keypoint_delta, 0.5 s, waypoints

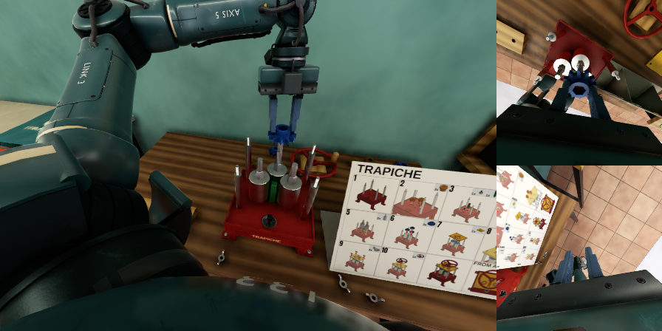R 459 197 -82, 21 97 12, 48 0 -88, 24. L 79 214 369, 2 99 -16, 100 -1 7, 35. Base. Head 42 42. Camera 542, 0 67 74, 100 0 0

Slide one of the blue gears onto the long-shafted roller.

L500552499487500499514500501 B500500500
